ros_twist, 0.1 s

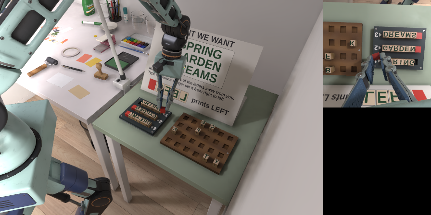R 446 227 84, -17 -18 -97, -88 48 6, 17. Base. Camera 316 -364 673, 14 69 -71, 98 -21 -1

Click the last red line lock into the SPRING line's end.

twist: {linear: {x: -0.120, y: 0.137, z: 0.001}, angular: {x: 0.00, y: 0.00, z: 1.63}}
gripper: {position: 0.000}
cmd_vel: {linear: {x: 0.000, y: 0.000}, angular: {z: 0.00}}
